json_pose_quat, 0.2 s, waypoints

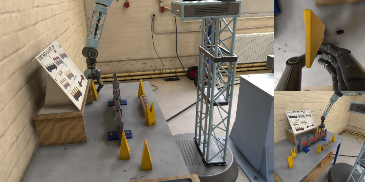R 712 -87 30, 0 0 -100, 100 -8 0, 11, tips 0 -17 175, 30 9 177, 0 17 178, -30 7 177. Camera 425 1503 660, -1 -93 -37, -100 2 -4
{"arm": {"position": [0.712, -0.087, 0.030], "rotation": [0.000, -0.736, -0.677, -0.001], "gripper": 0.011, "thumb": [0.000, -0.017, 0.175], "index": [0.030, 0.009, 0.177], "middle": [0.000, 0.017, 0.178], "ring": [-0.030, 0.007, 0.177]}}

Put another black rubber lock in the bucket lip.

{"arm": {"position": [0.711, -0.087, 0.053], "rotation": [0.000, -0.750, -0.661, -0.001], "gripper": 0.000, "thumb": [0.000, -0.015, 0.175], "middle": [0.000, 0.013, 0.177], "ring": [-0.030, 0.007, 0.178]}}
